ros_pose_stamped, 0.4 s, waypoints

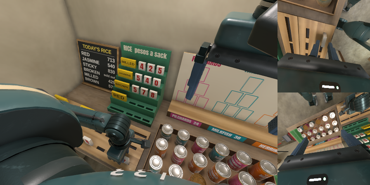R 288 3 471, 0 0 -100, 0 100 0, 110. L 232 210 92, 0 0 -100, -99 -17 0, 28. Base. Head 34 43. Camera 98 47 624, 60 41 -68, 56 -83 0
right_pose: {position: {x: 0.2882, y: 0.0028, z: 0.4708}, orientation: {x: 0.000, y: -1.000, z: 0.000, w: 0.000}}
right_gripper: {position: 0.1100}
left_pose: {position: {x: 0.2318, y: 0.2102, z: 0.0917}, orientation: {x: -0.764, y: 0.645, z: 0.001, w: 0.000}}
left_gripper: {position: 0.0280}
base: {forward: 0.0000, left: 0.0000, turn_left: 0.000}
head: {pan: 0.599, tilt: 0.749}

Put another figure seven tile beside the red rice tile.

right_pose: {position: {x: 0.2884, y: 0.0029, z: 0.4711}, orientation: {x: 0.000, y: -1.000, z: 0.000, w: 0.000}}
left_pose: {position: {x: 0.2318, y: 0.2102, z: 0.0657}, orientation: {x: -0.765, y: 0.644, z: -0.002, w: 0.000}}
base: {forward: -0.0005, left: 0.0002, turn_left: 0.000}
head: {pan: 0.598, tilt: 0.748}
